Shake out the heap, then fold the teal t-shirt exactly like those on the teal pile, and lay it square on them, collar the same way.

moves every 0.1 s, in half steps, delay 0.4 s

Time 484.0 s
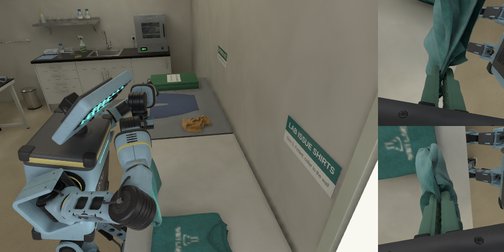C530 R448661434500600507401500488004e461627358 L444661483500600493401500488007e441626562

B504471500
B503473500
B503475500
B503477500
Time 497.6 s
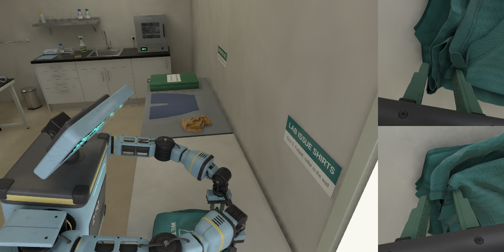C530 R533743401490599506401491488039e478671354 L527743450491599492401490489039e466671490

R518496501502500488500 L520496502502500488500
R516496502500500489500 L519496503500500489500
R513498501501500491500 L513498501501500491500
R509498501 L510498502
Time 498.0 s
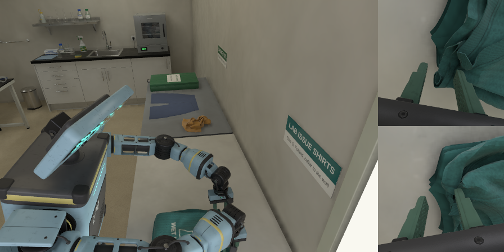C530 R538742401502600507401503489040e478670351 L532742450503600493401502488039e466670492

R504500500501500497500 L504500500501500497500
hold
L500500500
R500500500
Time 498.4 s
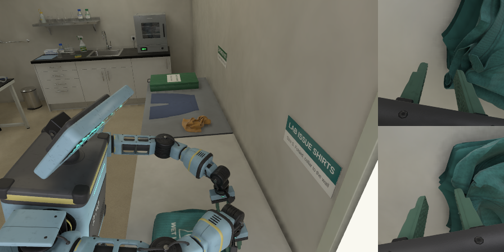C530 R541741401509599508401510489040e478670350 L536741451510599494401509488039e466670493

R502498499500500500503 L502498499500500500504
R504486500 L504486500
R507470501500500500510 L507470501500500500507
R504452498 L503452501498500501500
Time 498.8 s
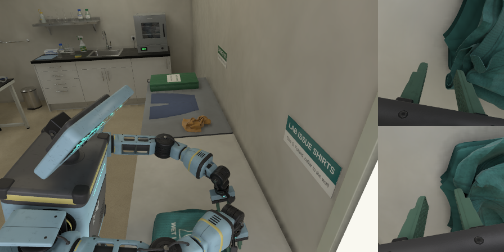C530 R541741401510599508401511489040e478670349 L536741451511599494401510488039e466669493

R494440496501500502507 L494442502497500503507
R476440490502500506500 L477440503497500503500
R463450485503500507500e500470454 L465448504496500506503
R464466487503500507500e500478459 L465464504496500506500
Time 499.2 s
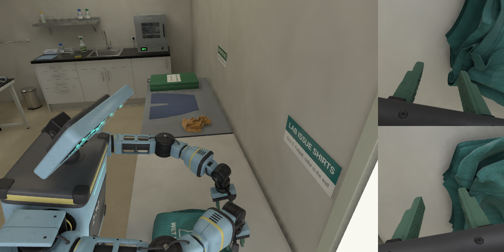C530 R542736401510599508401511489050e478668350 L537736451511599494401510488050e466668493

R475480491502500506500e499488472 L475478502495500504500
R485494495 L487494501
R497494499501500502503
L499500498
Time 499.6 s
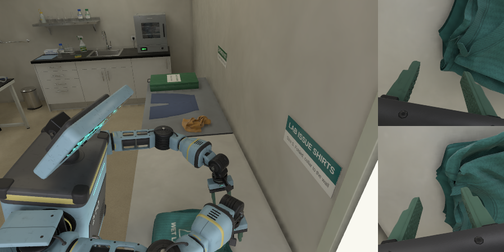C530 R537724399507599510401508489057e479662342 L532724452508599492401507487060e465662499

R500502500
hold
hold
R490484496498500501504 L489482505501500502504
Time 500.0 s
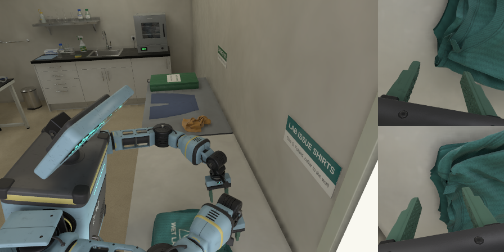C530 R534722398504599511401506489060e479660338 L530722452506599490401505487060e464660503

R476464490496500502513 L474462511502502504514
R464440483494500502500 L458440520502502504500
R454430478495500504510 L446430525502500506509
R452424479493500505500 L440422528502500506500
R452424479493500505508e492456471 L437424527502500506508
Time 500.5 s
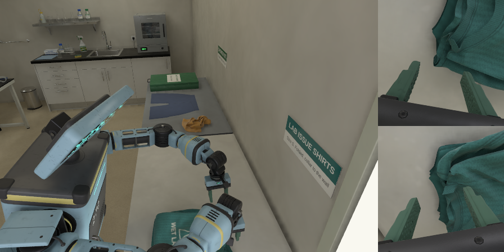C530 R533721398504599511401505489064e479660337 L529721452506599490401504487064e464660504

R452426479493500503500e490454472 L438426528502500506500
R452428479493500503506e489458474 L437428531503500503506e468458546
R451430482494500502500e489462479 L433430531
R454432483494500501506 L431430532503500501506
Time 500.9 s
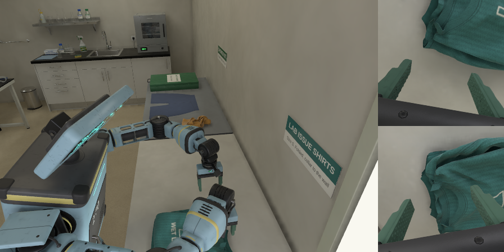C530 R524706394502600507401502488083e477652330 L518706457503600492401502488083e459652514

R455434482492500501500 L432432533503500503500
R456438484492500501504 L432436533503500503504
R461442486494500501500 L437442531
R467452488496500500500e487460490 L445452528503500501503
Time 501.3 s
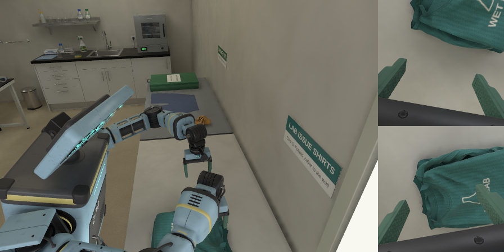C530 R514690390500600502401501488097e475643324 L504690464501600494401501488097e452644525

R475464491496500500500e489462494 L457464522
R482474493496500500500e490468498 L468474516
R490488496e493480499 L484486509
L497494503
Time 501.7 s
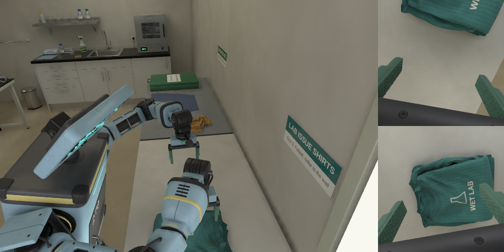C530 R504676387501600497401500488107e472636321 L489676471501600495401501488107e443638534

hold
hold
R503518492 L502518499501502502500
R503538481503502501500 L504538500503502501500
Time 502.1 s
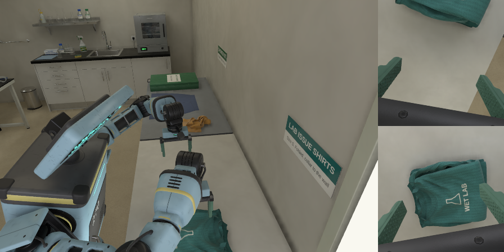C530 R500670386501600495401500488107e470629320 L482670475501600496401501488110e439636537

R506564469 L511562500
R509580464504502500500 L514576498502502499500
R507588465504502500500e489544459 L513586501503504501500e505530502
R505588465503502501500e489540463 L513588499
